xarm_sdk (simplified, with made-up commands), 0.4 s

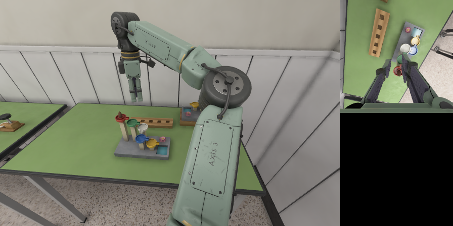R 748 84 259, -2 2 -100, -99 -17 1, 27. Base. Camera 243 -8 531, 80 -8 -59, -10 -100 0
arm.set_servo_cartesian([748.3, 84.2, 259.2, 179.2, 1.2, -80.4])
arm.set_gripper_position(190)
base.move(0.0, 0.0, 0.0)

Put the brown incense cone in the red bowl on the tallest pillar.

arm.set_servo_cartesian([766.4, 26.2, 262.4, 179.2, 1.0, -80.4])
